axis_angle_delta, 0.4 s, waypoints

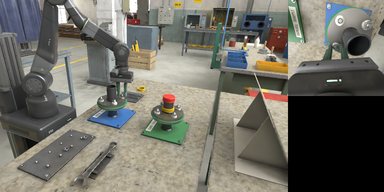R 453 166 123, 0 0 -100, -97 -23 0, 25. Base. Camera 910 -653 523, -35 85 -40, 92 39 3

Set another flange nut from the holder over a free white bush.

position: 0.3 -0.9 6.8; rotation: -0.01 -0.01 -1.00 1.7
base: 0.0 0.0 0.0
